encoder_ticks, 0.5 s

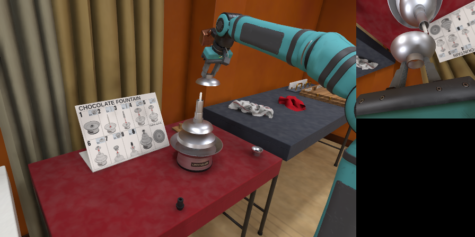R joints 4 -4 87 1 68 -2, 716 -39 431, 49 -2 -87, 3 100 0, 38. Camera -94 521 637, 81 -43 -40, -44 -89 5
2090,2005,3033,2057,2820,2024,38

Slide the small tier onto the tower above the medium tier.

2046,1983,3089,2046,2790,2052,0
